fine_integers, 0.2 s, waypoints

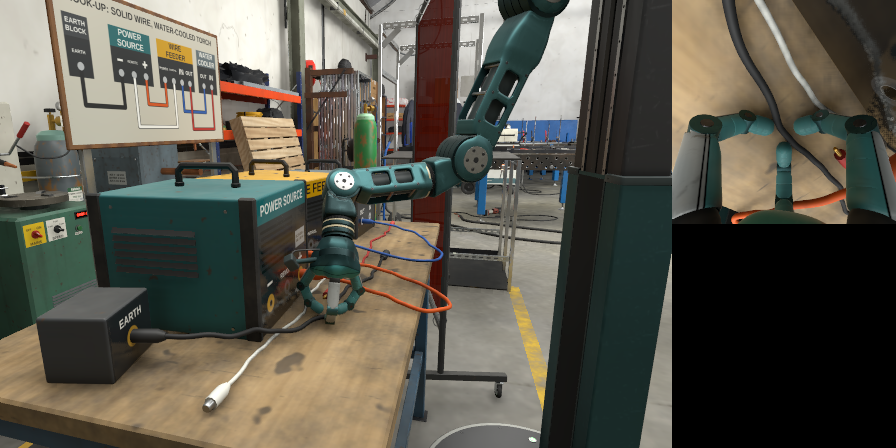R 469 198 -1, 13 -5 -99, 13 -99 7, 26, tips 0 -21 136, 18 11 137, -19 11 136. Base. Camera 378 943 344, 10 -97 -22, -100 -10 -1
46925,19777,-75,30705,2147,1933,2614,0,-2130,13617,1839,1061,13673,-1868,1079,13606,0,0,0

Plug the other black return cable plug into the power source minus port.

46896,19764,-361,30701,2163,1962,2651,0,-2156,13727,1865,1061,13687,-1918,1092,13676,-5,0,-4
